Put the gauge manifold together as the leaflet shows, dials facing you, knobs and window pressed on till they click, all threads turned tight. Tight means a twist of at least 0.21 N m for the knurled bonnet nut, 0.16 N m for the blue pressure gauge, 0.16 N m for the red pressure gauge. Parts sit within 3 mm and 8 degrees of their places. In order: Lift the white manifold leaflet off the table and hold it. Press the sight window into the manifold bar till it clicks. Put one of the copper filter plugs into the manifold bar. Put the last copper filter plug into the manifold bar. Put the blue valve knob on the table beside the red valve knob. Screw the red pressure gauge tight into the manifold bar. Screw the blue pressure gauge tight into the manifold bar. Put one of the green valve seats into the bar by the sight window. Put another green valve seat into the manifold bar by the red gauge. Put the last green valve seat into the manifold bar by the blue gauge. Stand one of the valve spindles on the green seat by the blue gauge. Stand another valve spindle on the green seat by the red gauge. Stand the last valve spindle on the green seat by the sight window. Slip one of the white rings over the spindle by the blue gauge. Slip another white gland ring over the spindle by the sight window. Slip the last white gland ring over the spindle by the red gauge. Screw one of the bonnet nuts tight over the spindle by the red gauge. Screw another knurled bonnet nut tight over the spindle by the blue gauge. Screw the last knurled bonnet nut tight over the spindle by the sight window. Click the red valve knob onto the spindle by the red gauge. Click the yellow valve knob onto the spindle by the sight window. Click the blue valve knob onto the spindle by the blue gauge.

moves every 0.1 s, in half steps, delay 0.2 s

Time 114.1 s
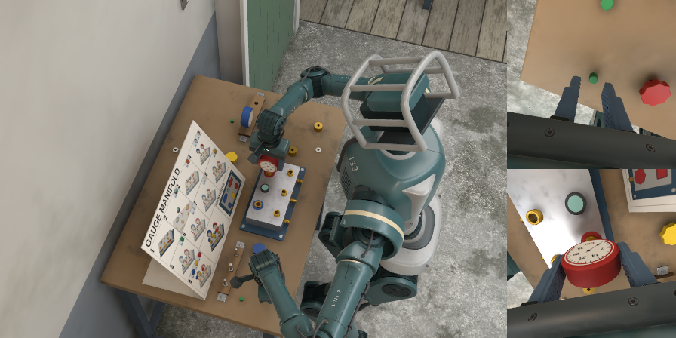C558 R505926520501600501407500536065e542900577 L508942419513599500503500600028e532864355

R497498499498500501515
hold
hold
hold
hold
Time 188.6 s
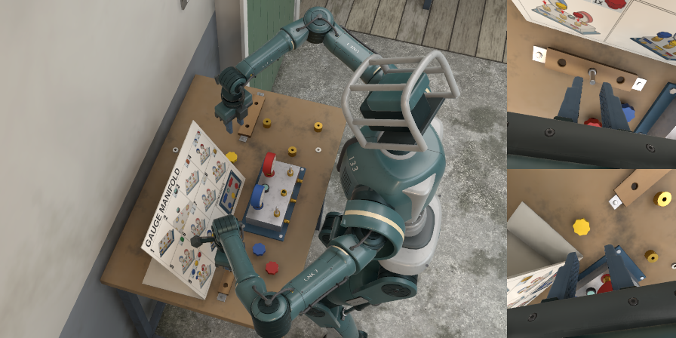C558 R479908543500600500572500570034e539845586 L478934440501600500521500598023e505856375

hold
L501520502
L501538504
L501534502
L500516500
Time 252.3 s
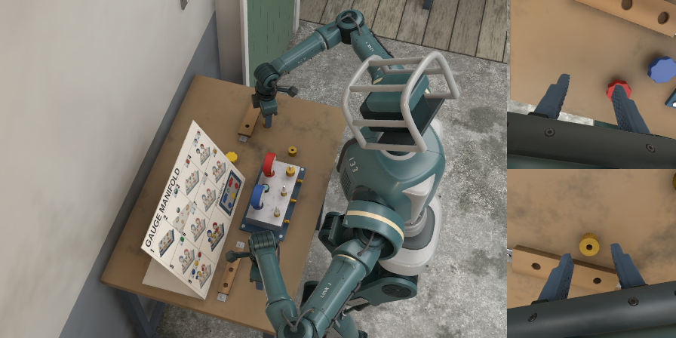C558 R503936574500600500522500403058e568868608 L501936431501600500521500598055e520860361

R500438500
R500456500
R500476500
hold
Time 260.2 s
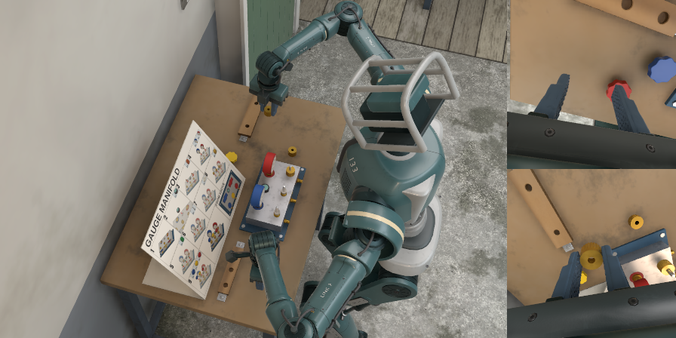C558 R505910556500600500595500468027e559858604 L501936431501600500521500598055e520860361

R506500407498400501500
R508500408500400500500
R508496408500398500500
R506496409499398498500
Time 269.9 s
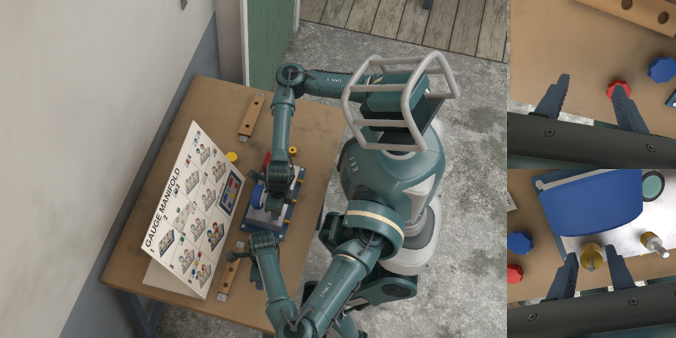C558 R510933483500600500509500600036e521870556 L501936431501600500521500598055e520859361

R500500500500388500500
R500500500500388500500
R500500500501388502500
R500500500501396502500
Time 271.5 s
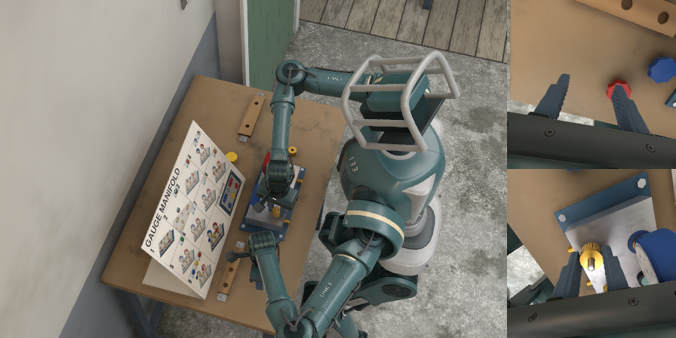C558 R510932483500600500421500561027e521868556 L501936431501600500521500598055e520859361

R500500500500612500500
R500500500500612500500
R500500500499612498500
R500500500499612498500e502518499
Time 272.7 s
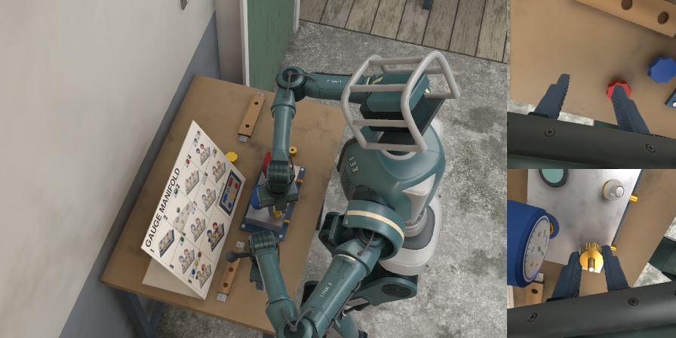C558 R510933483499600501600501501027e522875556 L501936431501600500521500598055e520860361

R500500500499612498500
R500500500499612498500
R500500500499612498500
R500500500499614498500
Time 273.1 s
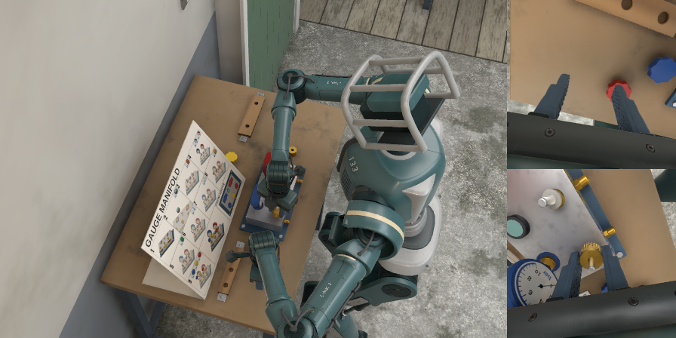C558 R510933483500600500568501427027e522878556 L501936431501600500521500598055e520860361

R500500500499612498500
R500500500499612498500
R500500500499612498500e506524498
R500498500500612500500
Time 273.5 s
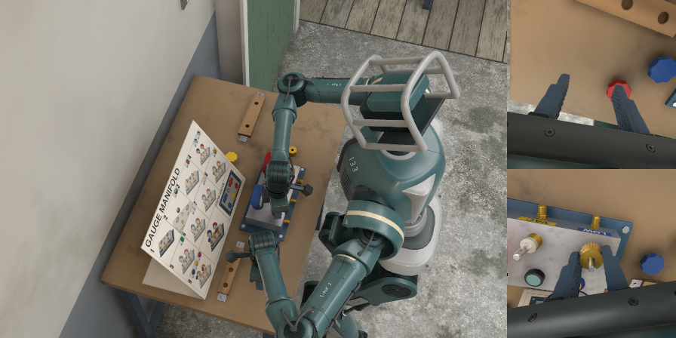C558 R510933483500600500491500400027e523882556 L501936431501600500521500598055e520860361

R500498500500612500500
R500498500500612500500
R500498500500612500500
R499498498500604500500
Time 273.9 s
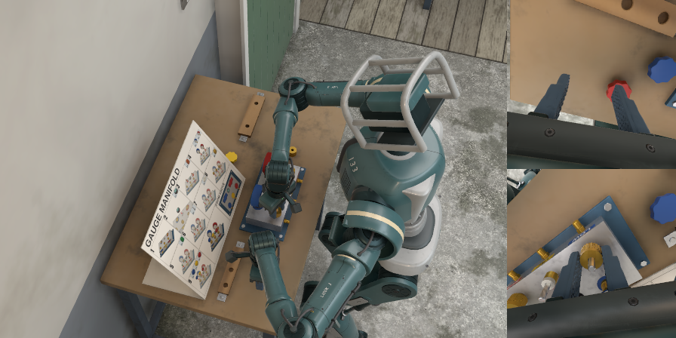C558 R510933483500600500421500439027e525887556 L501936431501600500521500598055e520860361

R499498498499566498500
hold
R499498498500504500500
hold
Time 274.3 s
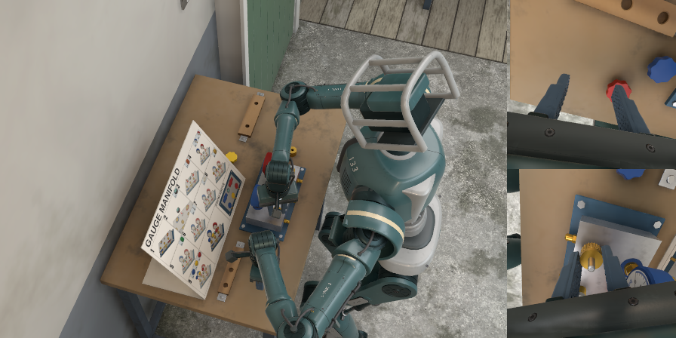C558 R510933483500600500401500485027e526890555 L501936431501600500521500598055e520860361

hold
R499498498500500500510
R499498498500500500509
hold
hold
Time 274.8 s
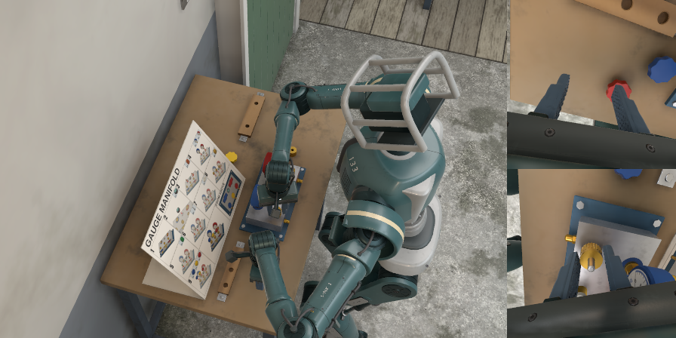C558 R510933483500600500401500485036e525889555 L501936431501600500521500598055e520860361

R501502502500492500500
R501500502500452500500
R500500500500412500500
R500500500500392500500
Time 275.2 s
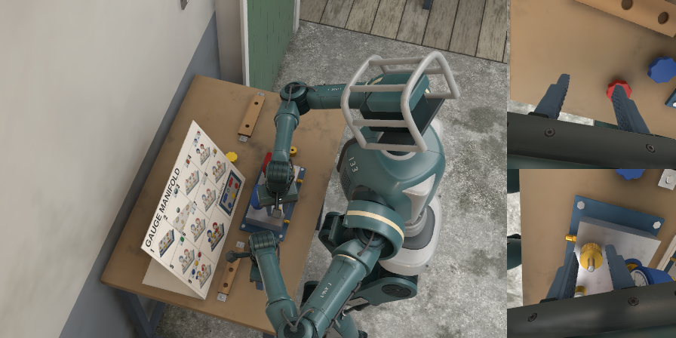C558 R510933483500600500404500471036e525889555 L501936431501600500521500598055e520860361

R500500500500388500500
R500500500500388500500
R500500500498388501500
R502500499498388501500
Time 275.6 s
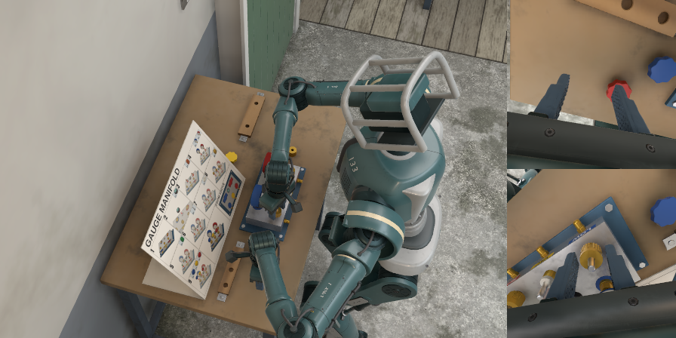C558 R510933483500600500455501411036e524883556 L501936431501600500521500598055e520860361

R500500500501388502500
R500500500501388502500
R500500500500388500500
R501500502500388500500
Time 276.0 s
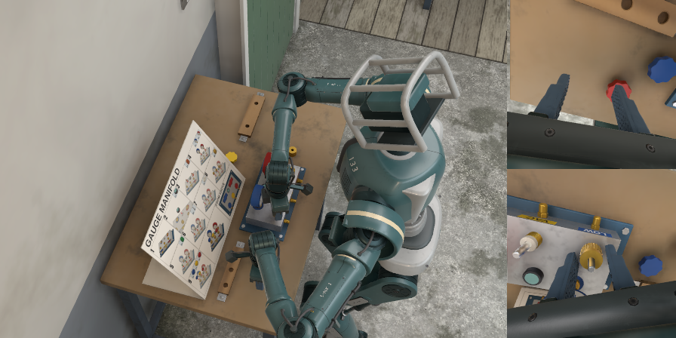C558 R510933483500600500535501406036e523879556 L501936431501600500521500598055e520860361

R500500500500388500500
R500500500500388500500
R500500500498388501500
R500500500498388501500
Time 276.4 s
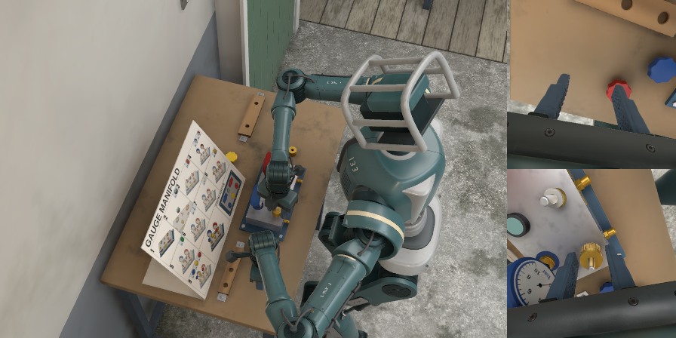C558 R510933483500600501593500463036e522876556 L501936431501600500521500598055e520860361

R500500500500388500500
R500500500500388500500
R500500500500388500500
R500500500500388500500
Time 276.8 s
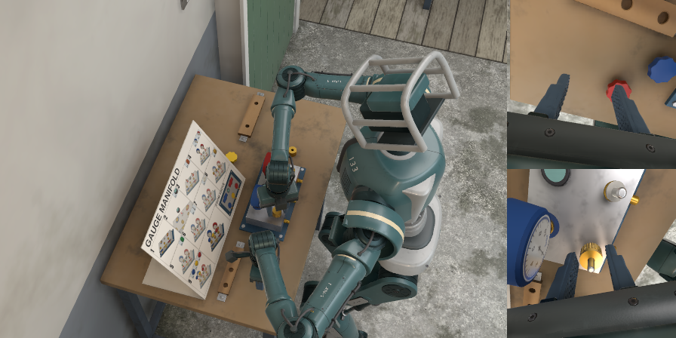C558 R510933483500600500590500543036e522873556 L501936431501600500521500598055e520860361

R500500500500388500500
R500500500500388500500
R500500500498388501500
R500500500498388501500
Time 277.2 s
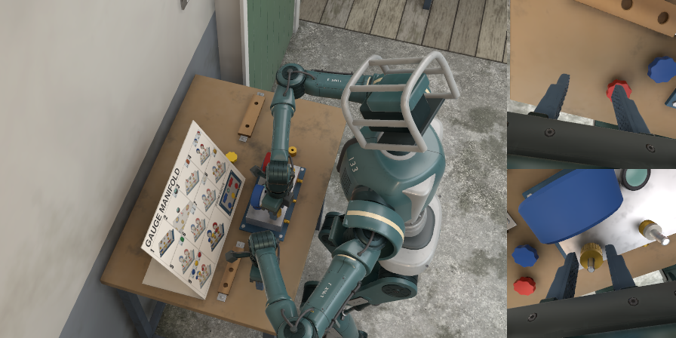C558 R510933483500600500529500596036e521870556 L501936431501600500521500598055e520860361

R500500500500388500500
R500500500501388502500
R500500500501388502500
R500500500500388500500
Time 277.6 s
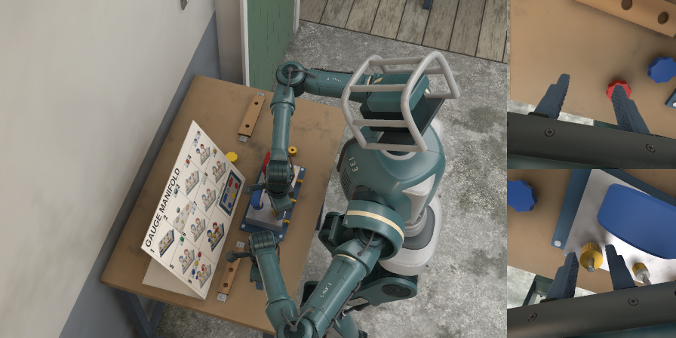C558 R510933483500600500449500586036e521868556 L501936431501600500521500598055e520860361

R500500500500396500500
R500500500500434500500
hold
hold
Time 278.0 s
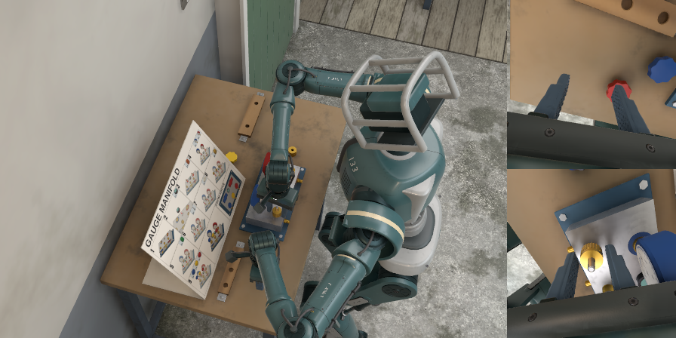C558 R510933483500600500406500533036e521867556 L501936431501600500521500598055e520860361

R500500500500500500464
hold
hold
hold
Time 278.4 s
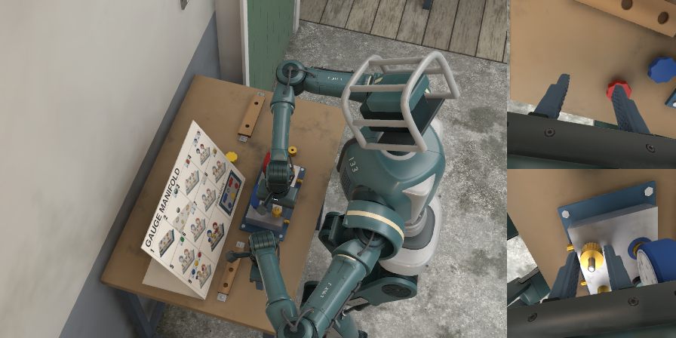C558 R510933483500600500405500532028e521867556 L501936431501600500521500598055e520860361

R500500500500508500500
R500500500500546500500
R500500500500588500500
R500500500500608500500
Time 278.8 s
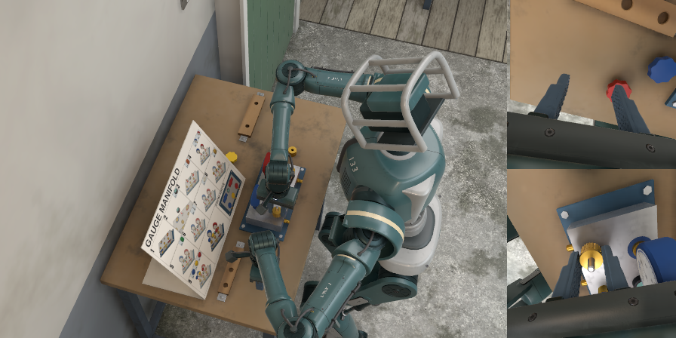C558 R510933483500600500411500545027e521867556 L501936431501600500521500598055e520860361

R500500500500612500500
R500500500500612500500
R500500500499612498500
R500500500499612498500
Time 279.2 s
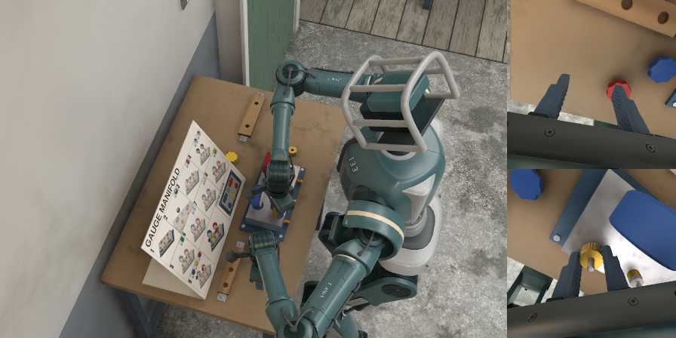C558 R510933483499600500471500596027e521869556 L501936431501600500521500598055e520860361

R500500500500612500500e502518499
R500500500500612500500
R500500500500612500500
R500500500499612498500
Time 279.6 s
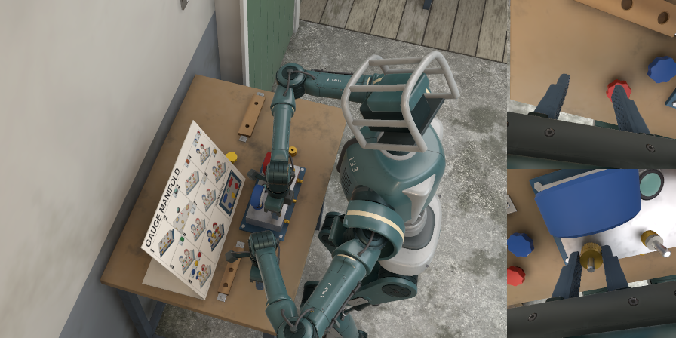C558 R510933483499600500551500586027e521872556 L501936431501600500521500598055e520860361

R500500500499612498500
R500500500499612498500
R500500500501614497500
R500500500501612497500
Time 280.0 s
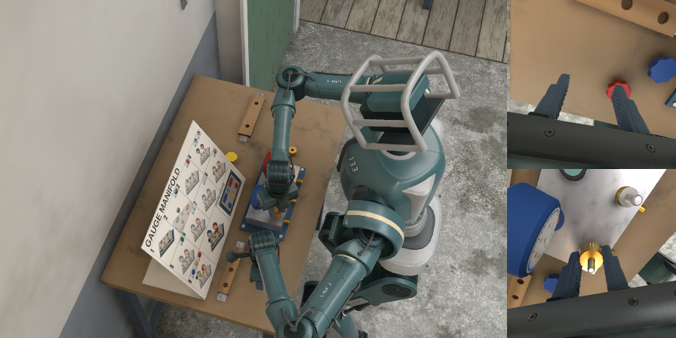C558 R510933483499600500598501521027e522875557 L501936431501600500521500598055e520860361

R500500500501612497500
R500500500499612498500
R500500500500612500500
R500500500500612500500
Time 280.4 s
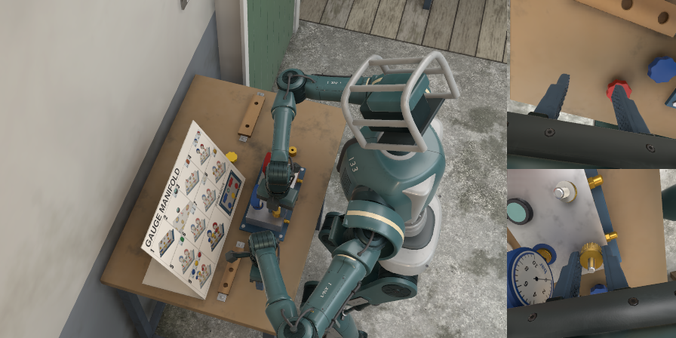C558 R510933483500600500581500442027e522877556 L501936431501600500521500598055e520860361

R500500500499612498500
R500500500499612498500
R500498500499612498500
R500498500500612500500
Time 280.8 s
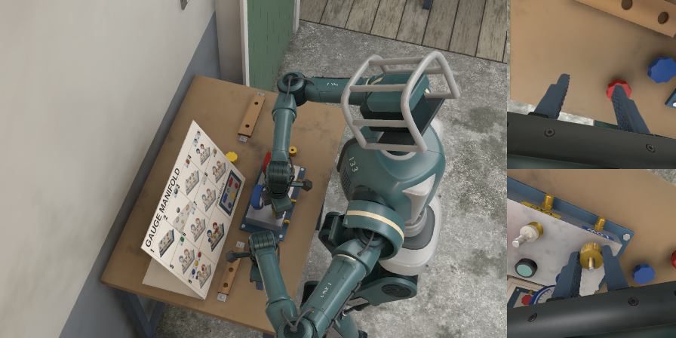C558 R510933483500600500512500401027e523881556 L501936431501600500521500598055e520860361

R500498500500612500500
R500498500500612500500
R500498500499612498500
R499498498499612498500
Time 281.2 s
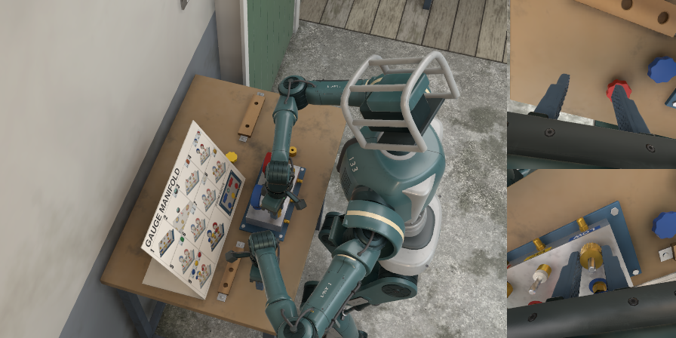C558 R510933483500600500435500424027e524885556 L501936431501600500521500598055e520860361

R499498498499606498500
R499498498500566500500
R499498498500524500500
hold
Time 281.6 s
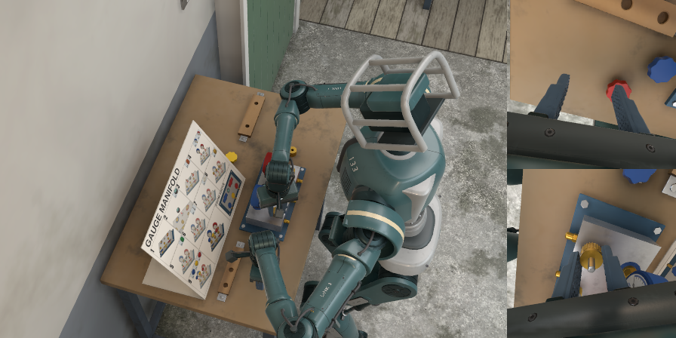C558 R510933483500600500402500483027e525889555 L501936431501600500521500598055e520860361

hold
R499498498500500500510
R499498498500500500509
hold
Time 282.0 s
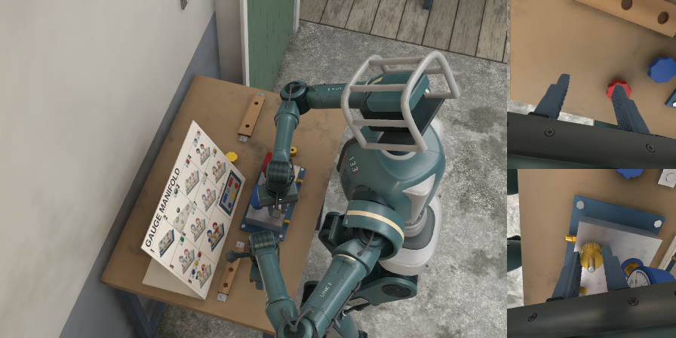C558 R510933483500600500401500485032e525889555 L501936431501600500521500598055e520860361

hold
R501500502500492500500
R500500500500456500500
R500500500500418500500
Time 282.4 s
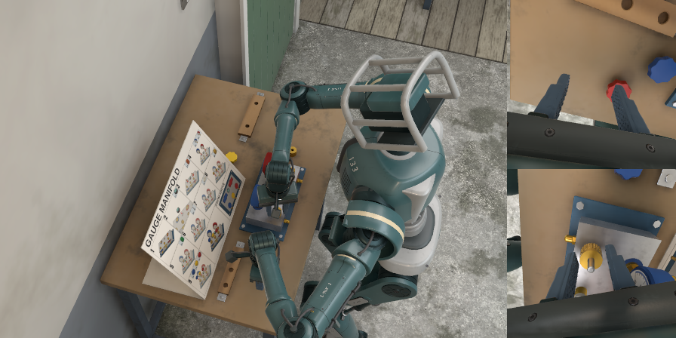C558 R510933483500600500401500483036e525889555 L501936431501600500521500598055e520860361

R500502500500400500500
R501502502500396500500
R501500502500396500500
R500500500501396502500
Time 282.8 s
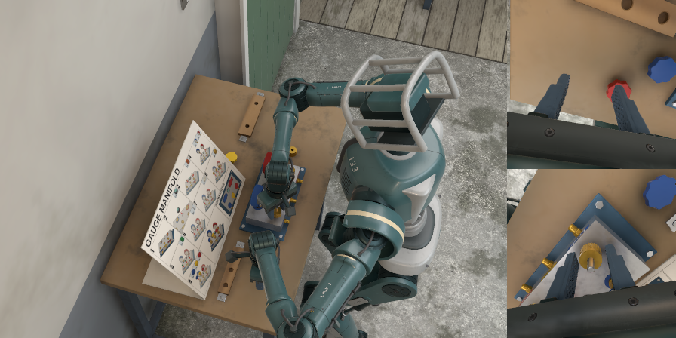C558 R510933483500600500433500426036e524885556 L501936431501600500521500598055e520860361

R500500500501396502500
R502500499500396500500
R500500500500396500500
R500500500498398501500
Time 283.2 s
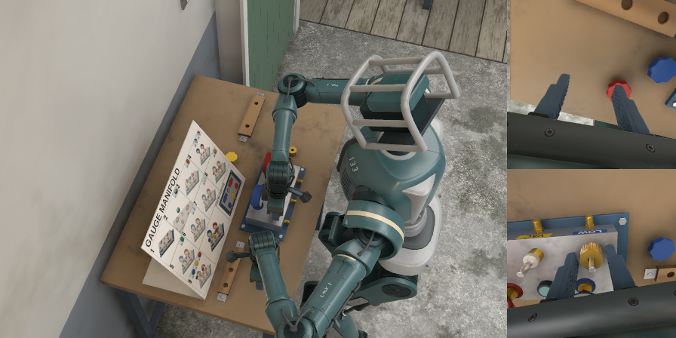C558 R510933483500600501504501400036e523881556 L501936431501600500521500598055e520860361

R500500500500396500500
R500500500500396500500
R500500500500396500500
R500500500500396500500
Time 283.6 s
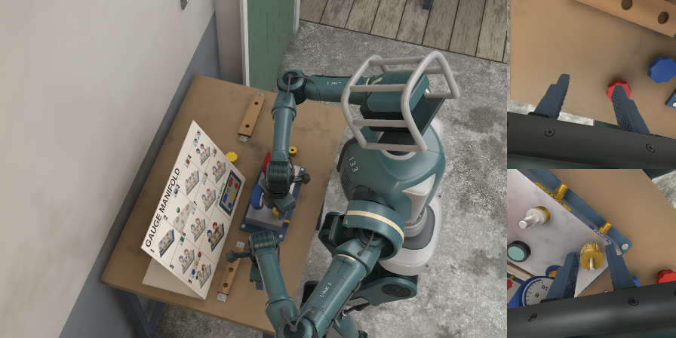C558 R510933483500600500572500431036e522877556 L501936431501600500521500598055e520860361

R500498500498398501500
R500500500498404501500
R501500502500440500500
R500500500500478500500
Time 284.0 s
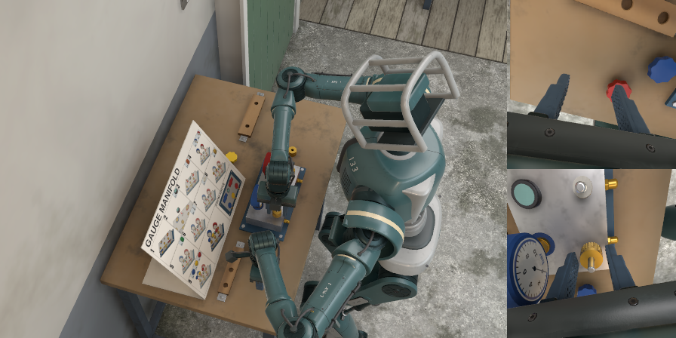C558 R510933483500600500600500499036e522874556 L501936431501600500521500598055e520860361

R499500498500496500500
R500500500500500500464
R500500500
hold
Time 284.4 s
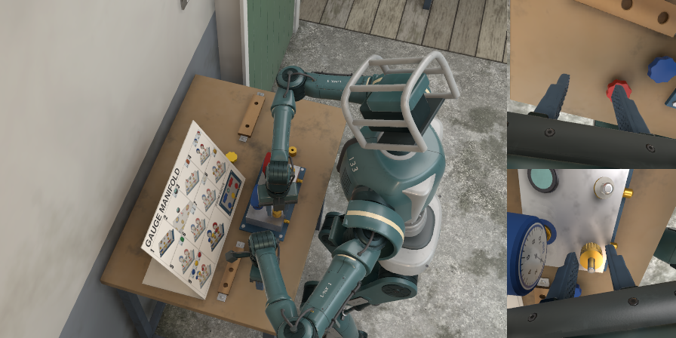C558 R510933483500600500600500509029e522874556 L501936431501600500521500598055e520860361

hold
R500500500500508500500
R500500500500542500500
R500500500500580500500
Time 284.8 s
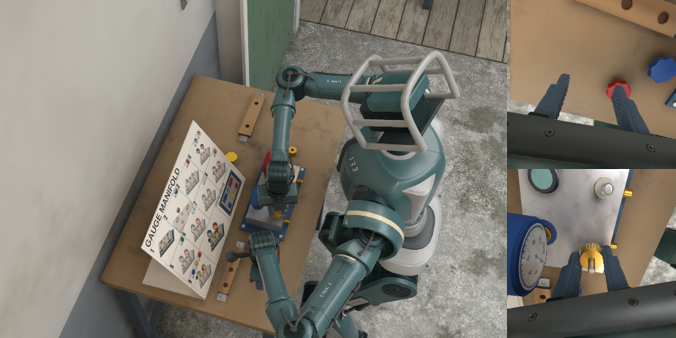C558 R510933483500600500600500507027e522874556 L501936431501600500521500598055e520860361

R500500500500600500500e503522497
R500500500500604500500
R500500500499604498500
R500500500499604498500
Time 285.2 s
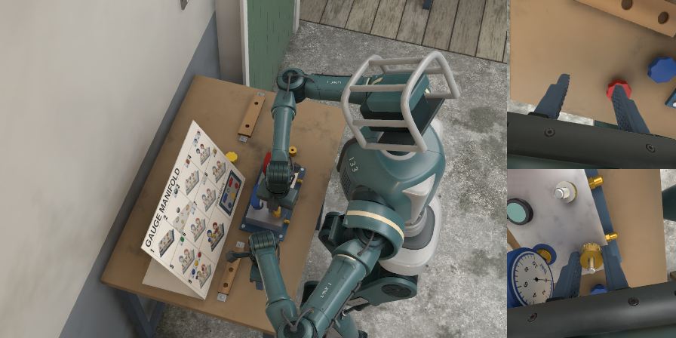C558 R510933483500600500583500444027e522877556 L501936431501600500521500598055e520860361

R500500500499604498500
R500500500499604498500
R500500500499604498500
R500500500500604500500
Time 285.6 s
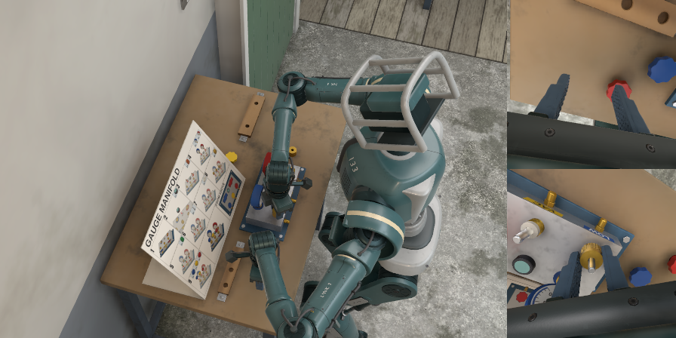C558 R510933483500600500520500402027e523881556 L501936431501600500521500598055e520860361

R500498500500604500500
R500498500499604498500
R500500500499606498500
R500500500500606500500
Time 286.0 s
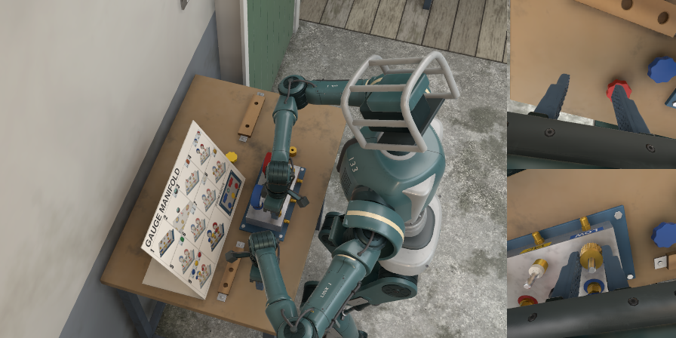C558 R510933483500600500447500415027e524885556 L501936431501600500521500598055e520860361

R500500500500606500500
R500500500500598500500
R500500500502562499500
R500500500500526500500
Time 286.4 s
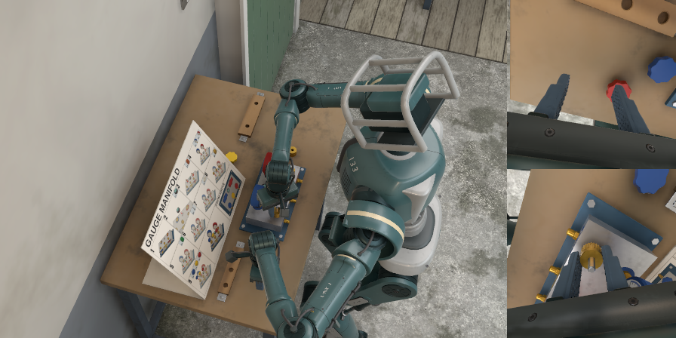C558 R510933483500600500404500474028e525889555 L501936431501600500521500598055e520860361

hold
hold
R500500500500500500510
R500500500500500500509
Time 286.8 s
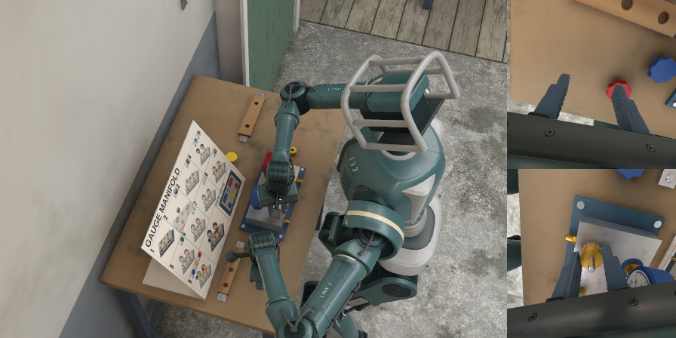C558 R510933483500600500401500484027e526890555 L501936431501600500521500598055e520860361

hold
hold
R500496500
R500476500500498500500
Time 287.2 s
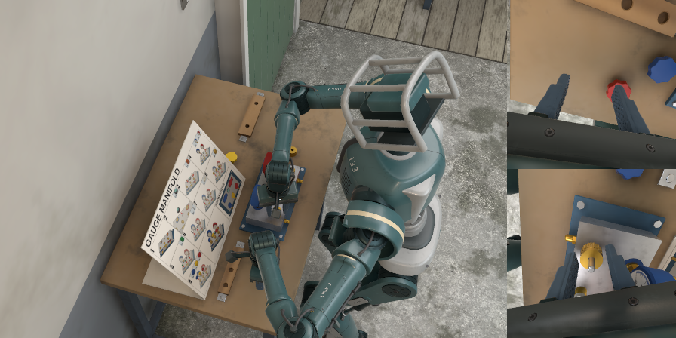C558 R510933483500600500401500484036e526890555 L501936431501600500521500598055e520860361

R501452502500490500500
R504432518500460500500e487440517
R509424539500430500508e490404544
R513442561500412500500e505418564
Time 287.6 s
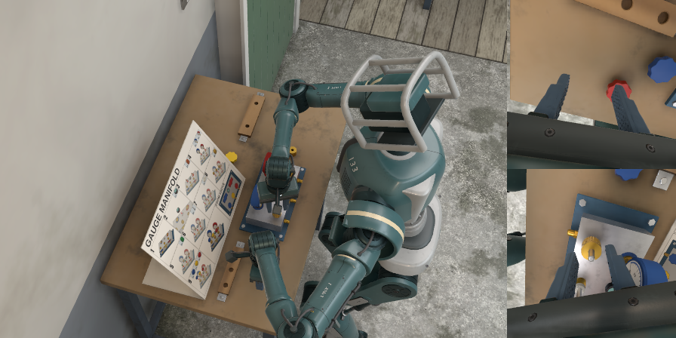C558 R510924484500600500404500472036e524883557 L501936431501600500521500598055e520860361

R516468575500402500500
R518492581500398500500
R518504581500398500500
R518512581502398499500
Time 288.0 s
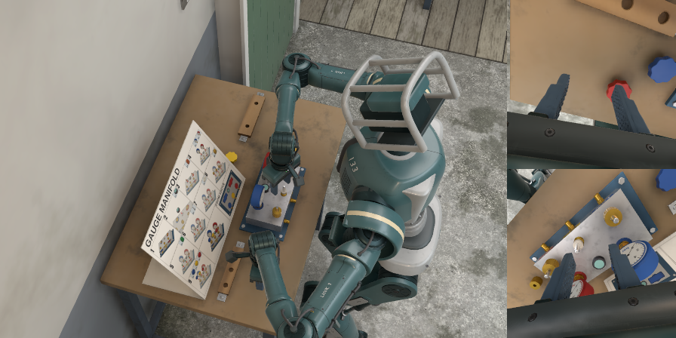C558 R513916499500600499444499417044e528872572 L501936431501600500521500598055e520860361

R518514581502400499500
R518514581500400500500
R518516581500398500500
R516518581501398502500
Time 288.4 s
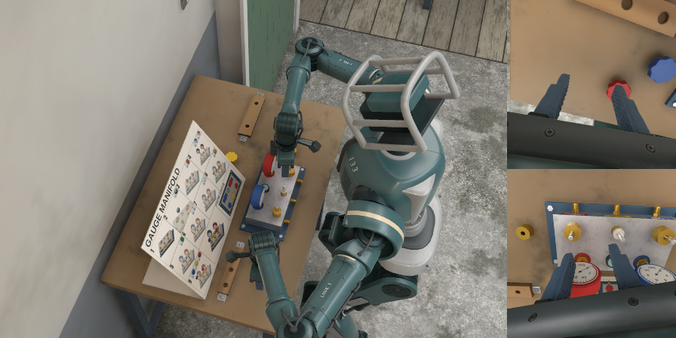C558 R518919519500600500525500403044e539872587 L501936431501600500521500598055e520860361

R515520579501398502500
R517524579500398500500
R518534576502398499500
R515554567500402500500
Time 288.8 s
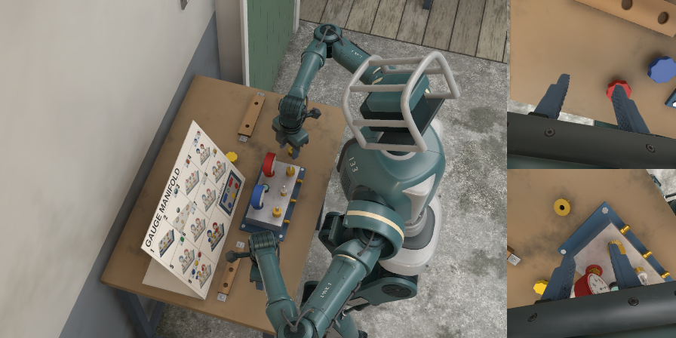C558 R521923534500600500579500438044e554873601 L501936431501600500521500598055e520860361

R511570556500410500500e558512526
R507568532500442500500e532512512
R502554512501476502500
R500532500
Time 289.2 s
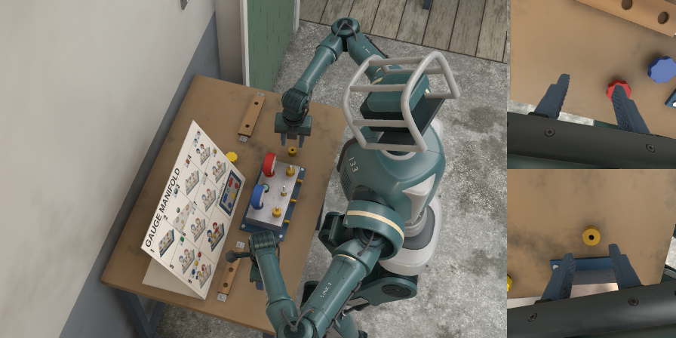C558 R524936545500600500600500494044e566875606 L501936431501600500521500598055e520860361

R500510500500500500500
hold
hold
R500520500
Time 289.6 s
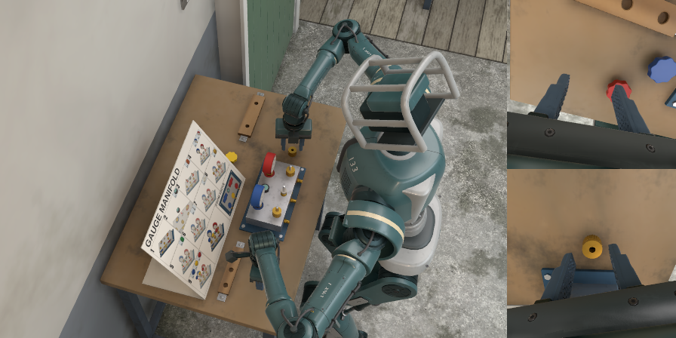C558 R524940545500600500600500497044e566877606 L501936431501600500521500598055e520860361

R503536501
R503532501
R500516500
hold
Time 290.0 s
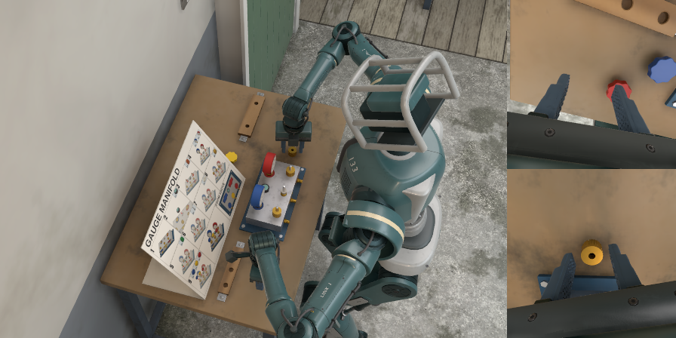C558 R524945546500600500600500497044e567879606 L501936431501600500521500598055e520860361

hold
R500500500500500500460
R500500500500500500460
R500500500500500500461
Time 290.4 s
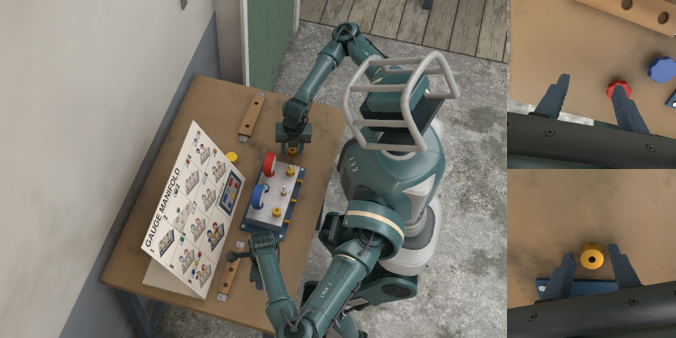C558 R524946546500600500600500497039e567880606 L501936431501600500521500598055e520860361

hold
hold
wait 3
R500476500
R499448498500494500500
